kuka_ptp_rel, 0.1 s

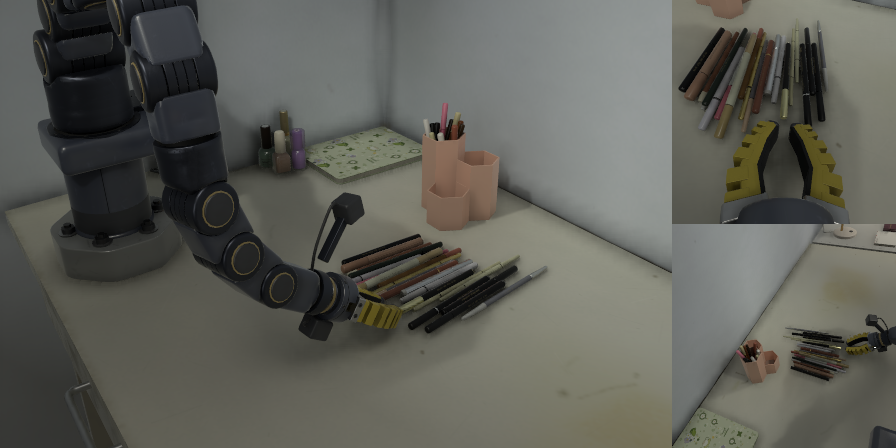R joints -2 24 3 26 74 18 7, 347 187 25, -10 81 -57, 99 13 0, 12. Camera 913 -202 501, -76 45 -47, 53 85 -4

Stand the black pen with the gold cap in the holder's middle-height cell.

PTP_REL {A1 0.00, A2 0.13, A3 0.04, A4 -0.08, A5 -0.03, A6 0.00, A7 -0.10}
GRIP(10.5)
